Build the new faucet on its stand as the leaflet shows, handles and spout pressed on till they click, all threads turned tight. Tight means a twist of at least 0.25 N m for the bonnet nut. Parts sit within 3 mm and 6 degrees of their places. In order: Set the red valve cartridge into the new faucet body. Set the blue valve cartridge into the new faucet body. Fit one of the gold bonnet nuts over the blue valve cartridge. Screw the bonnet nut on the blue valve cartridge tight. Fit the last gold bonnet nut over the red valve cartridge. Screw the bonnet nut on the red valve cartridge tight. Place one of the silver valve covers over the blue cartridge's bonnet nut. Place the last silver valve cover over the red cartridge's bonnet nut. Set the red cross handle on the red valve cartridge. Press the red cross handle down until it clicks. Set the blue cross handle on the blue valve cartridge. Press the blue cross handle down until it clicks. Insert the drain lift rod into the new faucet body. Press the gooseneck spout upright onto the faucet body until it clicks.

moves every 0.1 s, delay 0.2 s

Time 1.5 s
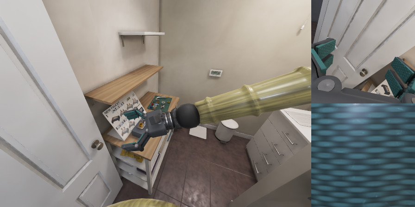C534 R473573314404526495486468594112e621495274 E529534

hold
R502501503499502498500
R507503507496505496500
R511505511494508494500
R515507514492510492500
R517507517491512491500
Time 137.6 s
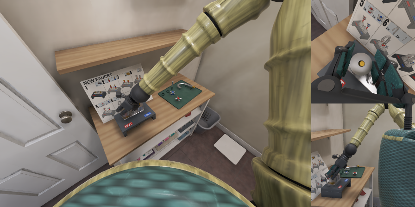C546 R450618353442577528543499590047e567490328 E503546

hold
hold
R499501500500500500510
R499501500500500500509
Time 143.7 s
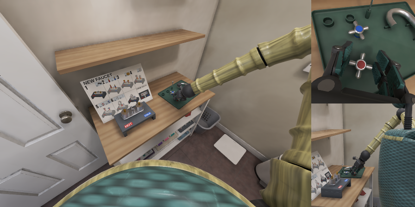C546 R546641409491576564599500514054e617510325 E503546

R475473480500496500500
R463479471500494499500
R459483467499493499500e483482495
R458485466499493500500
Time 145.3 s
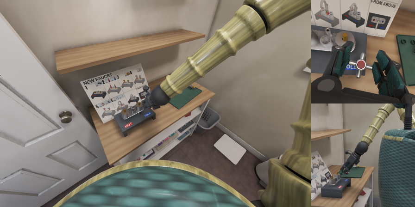C546 R487614361472577557589499546054e583481316 E503546

R453487473500492501500
R452489486501493501500
R453493504500495501500
R461497517500497501500e470503506
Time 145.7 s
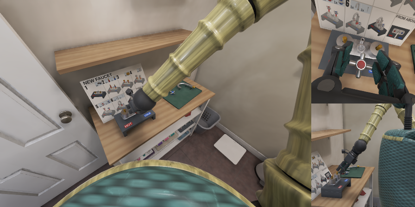C546 R466607346464577553583500556054e565475314 E503546

R473500520e481506508
R486500516e491506507
R496500508
hold
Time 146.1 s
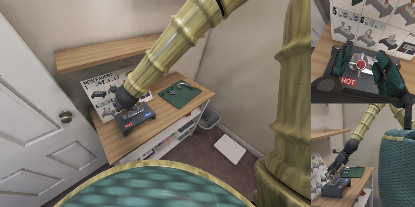C546 R451606352462577552581500559054e555476315 E503546

hold
hold
R500503501
R501505502
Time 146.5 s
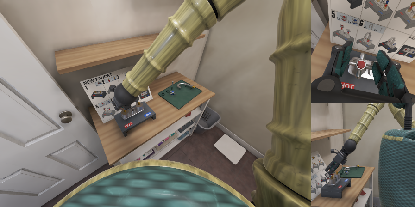C546 R450606353462576552581500559054e555477316 E503546

R501507502
R501507500
R500509499
R500511500
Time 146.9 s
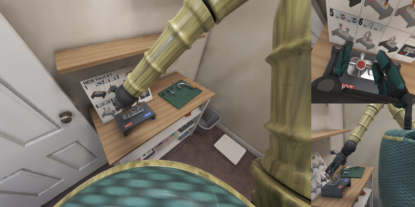C546 R451609354462576552581500559054e555479318 E503546

R500508500
hold
hold
hold
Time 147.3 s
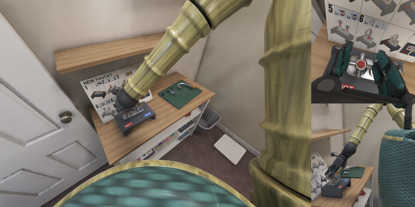C546 R451612354462576553581500559054e555481321 E503546

R499501500500500499510
R499501500500500499508
R499501500500500500500
hold
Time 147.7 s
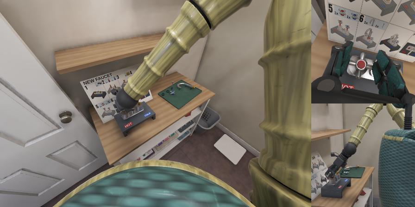C546 R451612354462576553581499559063e554481321 E503546

R501496500
R500489500
R499485500
R499485500
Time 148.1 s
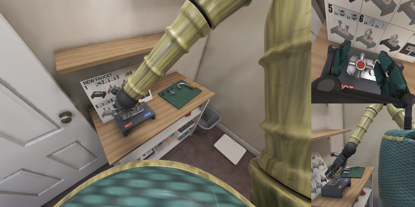C546 R451610354462576553581500559062e554480319 E503546

R500489500
R500495500
hold
hold
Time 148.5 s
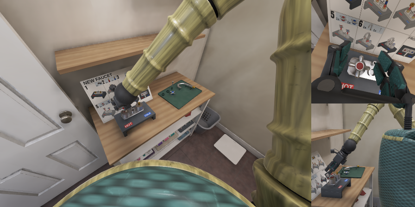C546 R451606354462576553581500559062e555476315 E503546

R500500500500500500460
R500500500500500500460
R500501500500501500460
R500501500500501500460
R500500500500500500479
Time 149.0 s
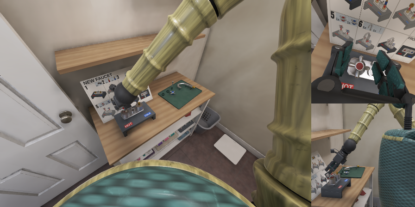C546 R451606354462576553581500559031e555476315 E503546

hold
hold
hold
R499501500
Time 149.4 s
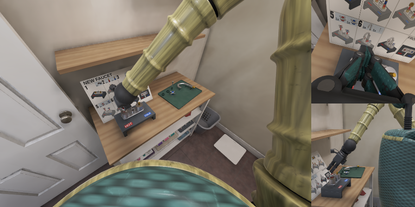C546 R451606354462576553581500558000e555476315 E503546

hold
R500502500
R500503500
R500505500
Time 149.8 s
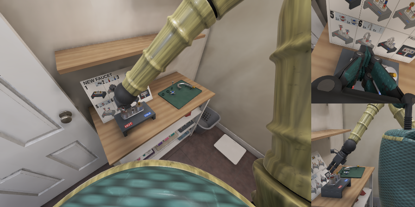C546 R451606354462576553581500558000e554476315 E503546

R499505500e501506507
R499504500
R500503500
hold
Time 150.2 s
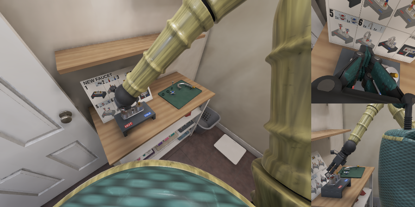C546 R450608354462576553581500558000e555478317 E503546

hold
R499507501
R498511502501500500500
R497514503
R497517504
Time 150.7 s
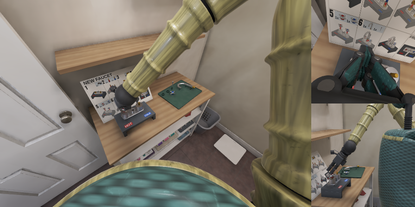C546 R450608355462576553581500558000e554479319 E503546

hold
R497516504
R498510502
R499503501499500500500
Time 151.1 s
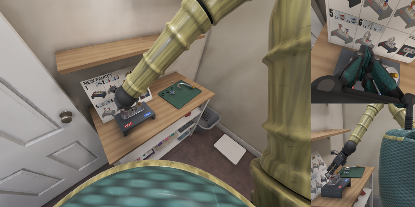C546 R450608355462575554581499558000e554479319 E503546

R499502500
hold
R499502500
hold
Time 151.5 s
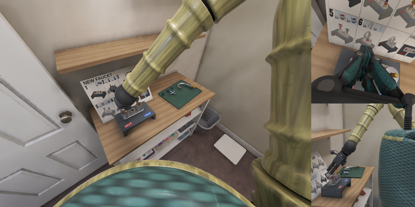C546 R451608354462576553581500558000e554478317 E503546

R499500500500500500540
R499489501500500500540
R502479503500500500540
R515480512500499500540e519488485
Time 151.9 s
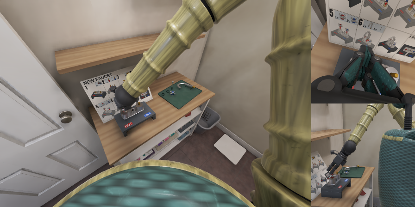C546 R450608354462576553581500558009e554477316 E503546

R529490523500498500528e532497495
R537501533e537505503
R539507535500498500500e537510507
R539509534500497500500e536511507
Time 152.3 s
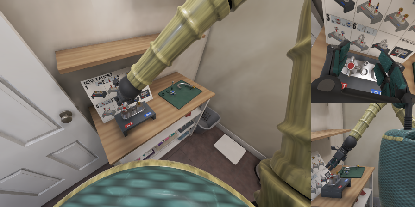C546 R458601361461576552580500560069e566474312 E503546

R540508534e533510505
R541510535500498500500e530510505
R540511535500498500500e527511504
R539512534500498500500e524511504
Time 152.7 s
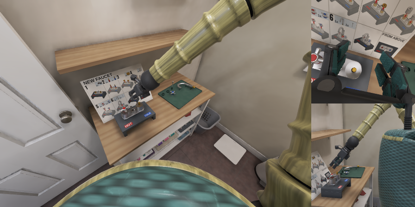C546 R476605376459576551578500562070e580479315 E503546

R539514533500498499500e521511505
R539515534500498499500e519512506
R539516533500498500500e516512506
R538517533
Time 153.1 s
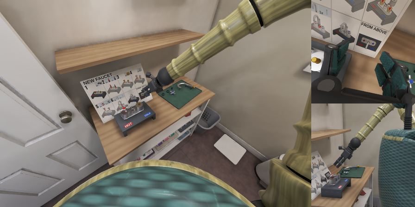C546 R493610391457576549576500565070e590484317 E503546

R538518532501498500500
R537520532
R538520533500498500500
R537521532
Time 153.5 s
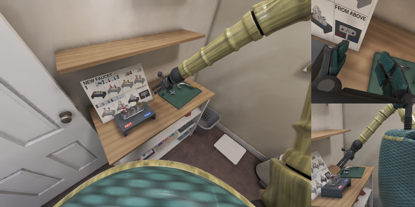C546 R509618406455575548574500568070e597491321 E503546

R536520532500498499500
R535520530500498500500
R533519529501498500500
R526517522
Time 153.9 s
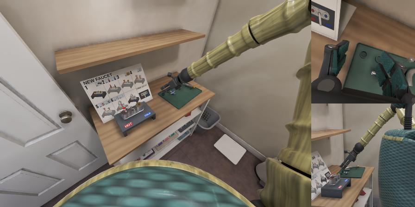C546 R525626420454576546571500570070e597497326 E503546

R517512514
R508505506
R502501502
R500500500500500500500
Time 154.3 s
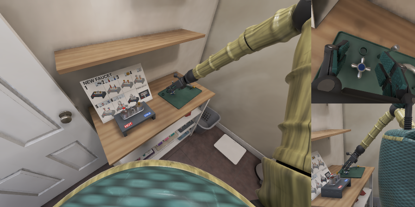C546 R535633428453575546570500571070e600503329 E503546

R499500500
hold
hold
hold
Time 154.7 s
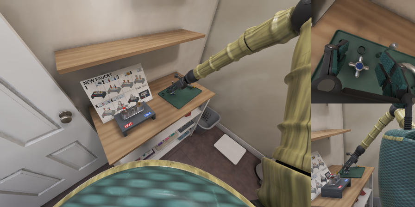C546 R535633429453575546570500571070e599503329 E503546

hold
R499499499
hold
hold
hold
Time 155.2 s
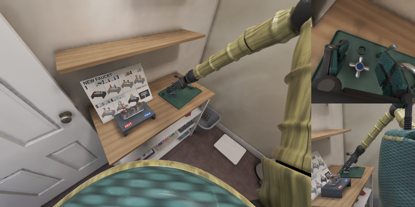C546 R535633429453575546570500571070e600503329 E503546

R500510501500499500500
R500519501500497500500
R501521501
R501516500
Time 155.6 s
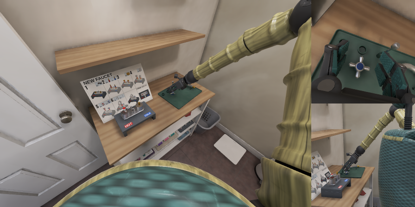C546 R535637429452575545569500572070e601506331 E503546

R499508499
hold
hold
hold
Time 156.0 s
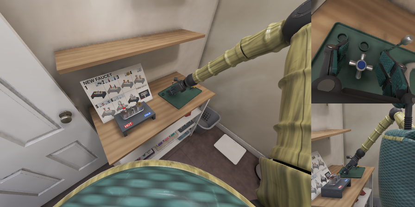C546 R535641429452575545568500573070e603510333 E503546

R500500500500500500472
hold
R500500500
hold
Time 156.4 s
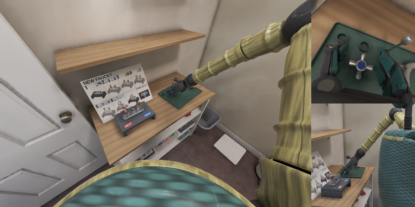C546 R535641429452575545568500573055e603510333 E503546

hold
hold
R500493500
R500481500
R493471493
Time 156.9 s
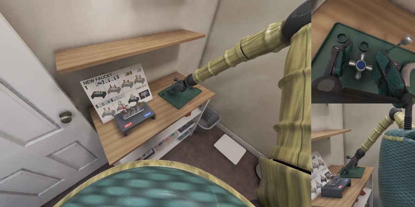C546 R535641429452575545568500573054e603509333 E503546

R481468482500501499500
R471470474500503499500
R466474470500503500500
R465477468500502500500
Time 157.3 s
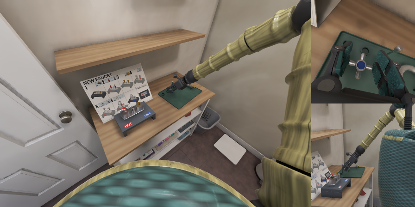C546 R530630424453575546569500572054e598498326 E503546

R465478468499503500500
R463477467499503500500
R462479466500502500500
R463481466500502500500
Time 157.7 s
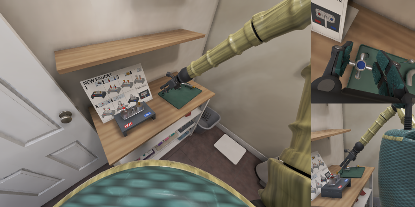C546 R515620410455576548573500568054e595489320 E503546

R464483466500503501500e493490493
R462486466500503501500e491492495
R461488465500503500500e490495498
R461489465500503500500e487495500
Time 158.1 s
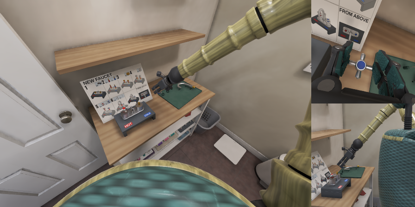C546 R501613397457576550575500566054e593485317 E503546

R461490465500503501500e484495502
R461492465500502501500e480495502
R463493466500502500500e477495502
R469495471500502500500e478496502
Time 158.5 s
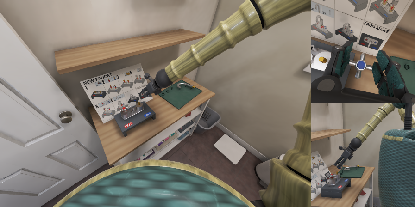C546 R483608380460575552579500561054e585482317 E503546

R478499480
R487502489500501501500
R495501496
hold
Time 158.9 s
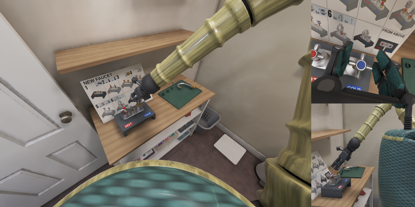C546 R472606369461575553580500559054e578482318 E503546

hold
hold
R500503501499499500500
R501506501499498500500
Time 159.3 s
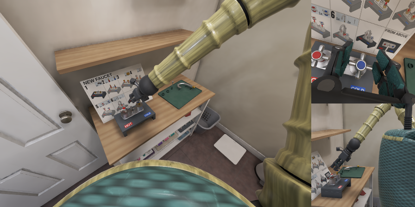C546 R471606369461575553581500559054e578482319 E503546

R501507501
R501507501500499500500
R500509500
R499511499
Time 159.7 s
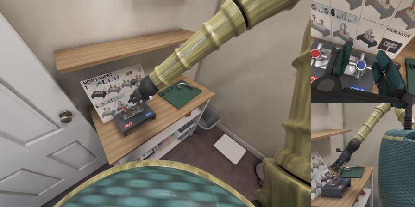C546 R471609369460576552580501560054e579484321 E503546

hold
R500503500
hold
R500501500
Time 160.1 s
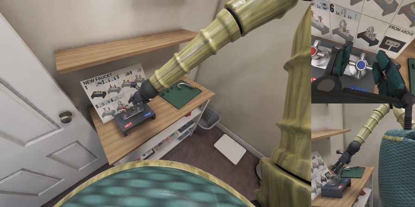C546 R471612369460575552579501561054e579486323 E503546

R500501500500500500510
R500501500500500500508
hold
hold
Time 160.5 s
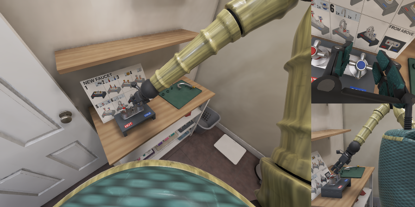C546 R471612369460575552579501561065e580487324 E503546

R499498500
R500492500
R500486500
R500484499
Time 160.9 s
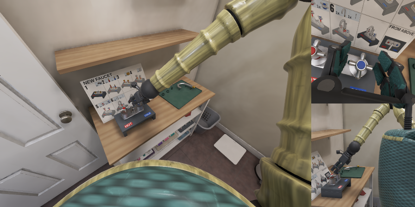C546 R471612369460575552579501561062e579486322 E503546

R500486499
R499492500
hold
R500500500
